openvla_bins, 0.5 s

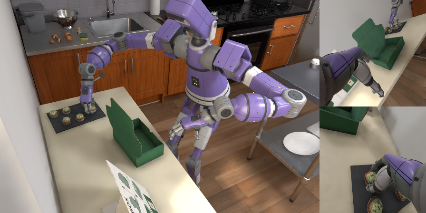R -387 11 1419, 0 70 71, -8 71 -70, 38, tips 15 18 124, 24 72 125, 6 71 125, -10 42 57. L 107 128 1094, -22 78 59, 98 16 15, 96, tips 15 12 123, 21 -104 125, 4 -106 126, -13 -106 122. Base. Camera 1772, 5 -80 -60

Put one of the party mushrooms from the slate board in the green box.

177 108 91 128 128 128 62 128 128 128 128 128 128 128 128 128 128 129 127 128 128 128 128 128 128 255 128 128 128 128 128 128 128 128 128 128 128 128 128 128 128
